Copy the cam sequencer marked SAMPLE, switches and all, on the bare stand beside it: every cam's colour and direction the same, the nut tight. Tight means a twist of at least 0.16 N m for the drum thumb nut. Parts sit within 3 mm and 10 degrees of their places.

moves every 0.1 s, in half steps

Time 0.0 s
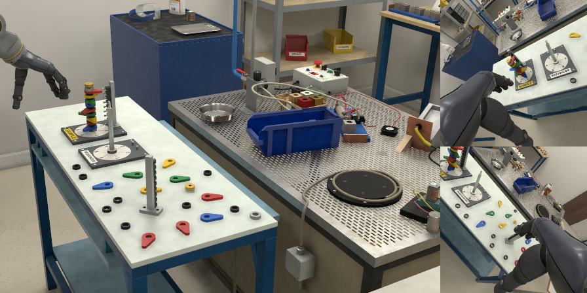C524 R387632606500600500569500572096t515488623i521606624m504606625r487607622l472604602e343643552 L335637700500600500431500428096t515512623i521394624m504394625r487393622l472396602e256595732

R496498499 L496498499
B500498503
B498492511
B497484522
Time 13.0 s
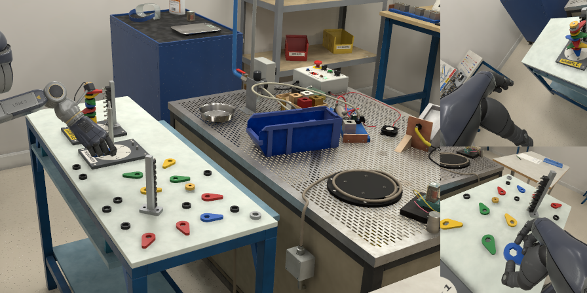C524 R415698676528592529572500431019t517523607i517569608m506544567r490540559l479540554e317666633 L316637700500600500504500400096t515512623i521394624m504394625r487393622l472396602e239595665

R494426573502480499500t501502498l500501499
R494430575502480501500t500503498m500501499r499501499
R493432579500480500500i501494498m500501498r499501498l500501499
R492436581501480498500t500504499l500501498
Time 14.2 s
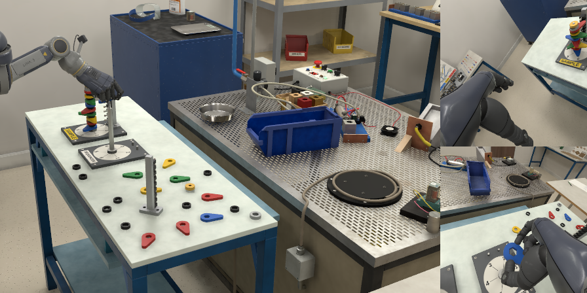C524 R411673718513591538595500468019t518523607i517569608m506545563r490543556l478542551e322648654 L316637700500600500504500400096t515512623i521394624m504394625r487393622l472396602e239595665

R501498496502498501500m500500501r500500501l500500501
Rm500500502l500499501
Rr500499502l500499502
R499500498500502500500m500500502
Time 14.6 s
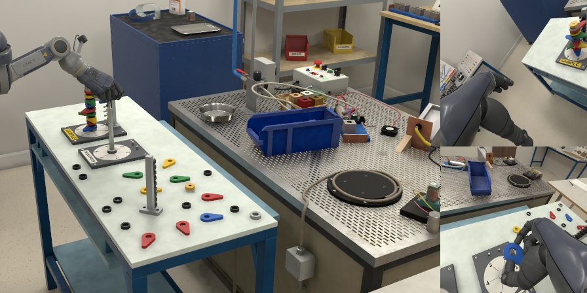C524 R411673718513591539595500468019t518523607i517569608m506545565r490542558l478541552e322648654 L316637700500600500504500400096t515512623i521394624m504394625r487393622l472396602e239595665

R499510496500506500500
R500520492500508500500
R500524494
R499524498
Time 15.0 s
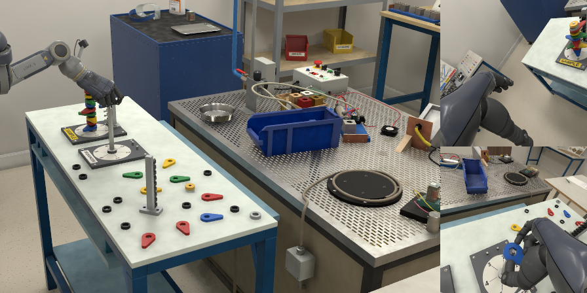C524 R411677717514591538594500465019t518523607i517569608m506545565r490542558l478541553e323650653 L316637700500600500504500400096t515512623i521394624m504394625r487393622l472396602e239595665

R499522498
R499518498
R499518498
R501524498
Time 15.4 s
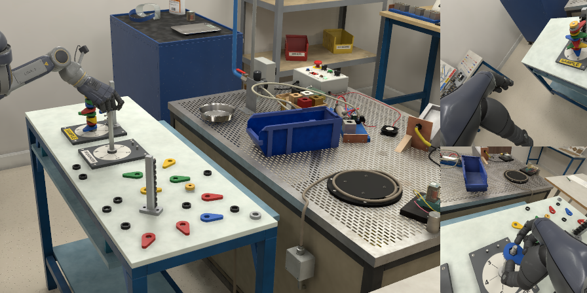C524 R411682717514591538594500465019t518523607i517569608m506545565r490542558l478541553e323652652 L316637700500600500504500400096t515512623i521394624m504394625r487393622l472396602e239595665

R501536498e502510494
R499546498
R499558498
R499566498
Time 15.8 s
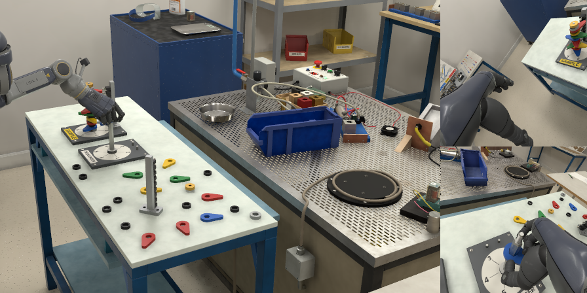C524 R411693717514591538594500465019t518523607i517569608m506545565r490542558l478541553e324656650 L316637700500600500504500400096t515512623i521394624m504394625r487393622l472396602e239595665

R499568498
R499568498
R499568498e513520489
R501566498e513516491
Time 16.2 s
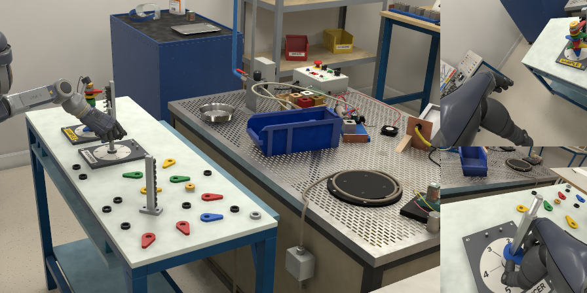C524 R411709717514591538594500465019t518523607i517569608m506545565r490542558l478541553e327662646 L316637700500600500504500400096t515512623i521394624m504394625r487393622l472396602e239595665

R499556498
R499542498l501500500
R499524498
R499512498
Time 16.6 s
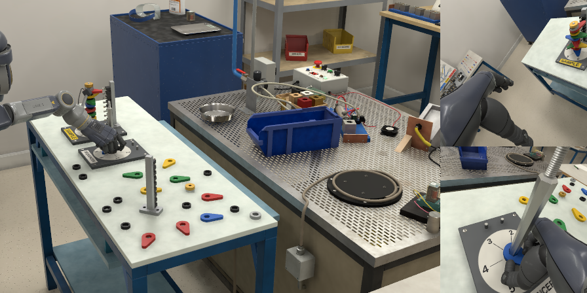C524 R411717717514591538594500465019t518523607i517569608m506545565r490542558l479541553e329665644 L316637700500600500504500400096t515512623i521394624m504394625r487393622l472396602e239595665

hold
hold
Ri500496498
hold
Rt500501499i500497499
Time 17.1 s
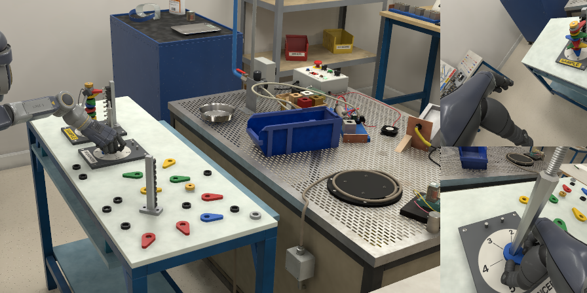C524 R411717717514591538594500465019t518523607i517569608m506545565r490542558l479541553e329666644 L316637700500600500504500400096t515512623i521394624m504394625r487393622l472396602e239595665

R501500498t500501500i500499500
Rt500499500i500501500
Rt499497500i500502500
R499498496t499496500i500503500
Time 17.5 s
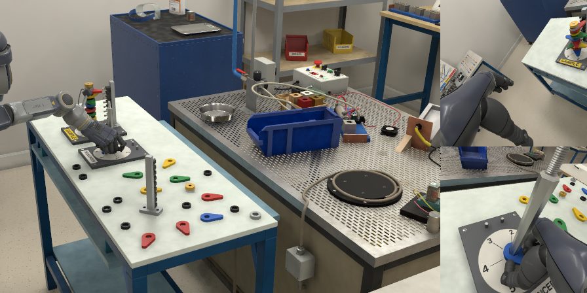C524 R411717717514591538594500465021t518522607i517571608m506545565r490542558l479541553e330666644 L316637700500600500504500400096t515512623i521394624m504394625r487393622l472396602e239595665

R496492484t498495500i500504500
R493486467t499496500i499505500m500499504r500500502l500499502
R490480445t499498500m500499505l500500503
R493476426500502500500m500500506r500497504l500499503e468512458
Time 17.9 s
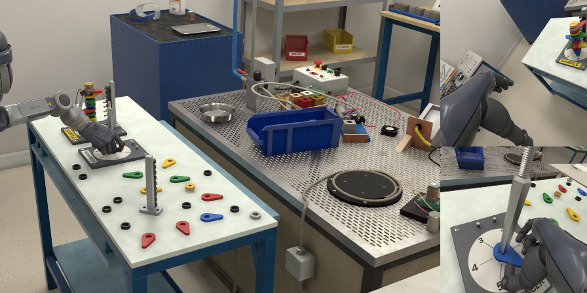C524 R410715710514591538594500465028t517517607i516576608m506544569r490542560l479540555e326668639 L316637700500600500504500400096t515512623i521394624m504394625r487393622l472396602e239595665

R500476411500508500500m500500505r500498504l500500503e469512454
R507480400500514500500e474514451
R512484395500520500500r500500502l500500502e481512457
R517486393498524499500t500504500i500496500m500500501r500501503l501499503e485508463
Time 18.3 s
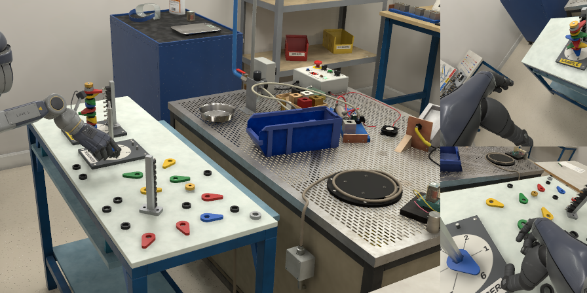C524 R411711690518591537590500456028t516517607i516577608m506544573r490540564l478540558e320671628 L316637699500600500504500400096t515512623i521394624m504394625r487393622l472396602e239595665

R521490394498526501500t501505500i501495500
R525492395500526500500i501495500
R527494395500526500500t500503500i500497500
R529496396498524499500t500502500i500498500
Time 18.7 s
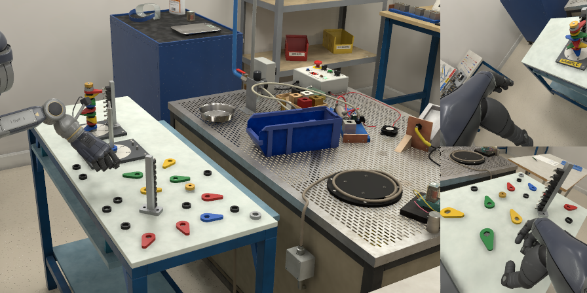C524 R417709667525591533580500440021t517522607i517571608m506544574r490540566l479539560e318672621 L316637700500600500504500400096t515512623i521394624m504394625r487393622l472396602e239595665

R528498398499524502500
R531498396499524502500t500498500i500498500
R532500397498524499500t500501499i501496499m500500499r500500499l500500499
R532500397498524499500t500500499i500499499m500499500
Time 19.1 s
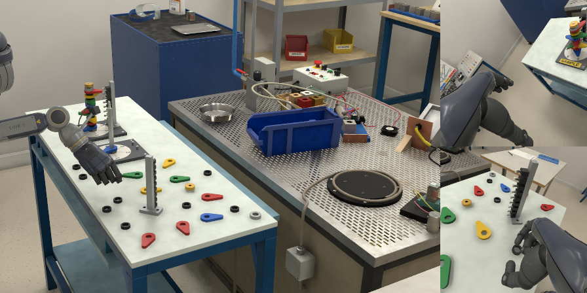C524 R424709644530591528568500427019t517522607i517569608m506544574r490540566l479539560e318673619 L316637700500600500504500400096t515512623i521394624m504394625r487393622l472396602e239595665

R532502399500526500500t500502500i500501500m500500501r500499500
R532504399500528500500m500500501
R534508399500530500500
R533512403500532500500e539520511
